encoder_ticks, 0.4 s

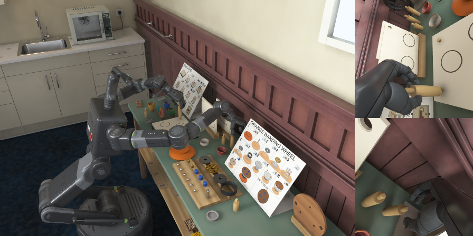R joints 115 37 -85 57 -115 73 -158, 748 -357 128, -2 -20 -98, 100 -9 0, 36, tips 15 21 124, 24 72 125, 6 72 125, -10 40 66, -21 39 59. L joints 103 36 -63 112 65 -84 9, 562 87 147, 33 23 -91, -58 82 0, 18, tips 14 -30 124, 24 -63 125, 7 -63 125, -10 -43 56, -22 -42 51. Torso joints 115. Base. Camera -83 -1590 1120, 30 81 -51, 93 -37 -4
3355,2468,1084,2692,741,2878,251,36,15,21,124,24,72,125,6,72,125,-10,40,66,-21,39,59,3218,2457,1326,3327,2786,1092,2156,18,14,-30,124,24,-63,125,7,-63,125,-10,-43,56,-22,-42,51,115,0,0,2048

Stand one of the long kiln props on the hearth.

3355,2468,1084,2692,741,2878,251,36,15,21,124,24,72,126,6,72,125,-10,41,66,-21,39,59,3212,2456,1330,3318,2797,1098,2153,3,16,-52,117,22,-52,122,6,-52,120,-10,-43,56,-21,-41,51,116,0,0,2048
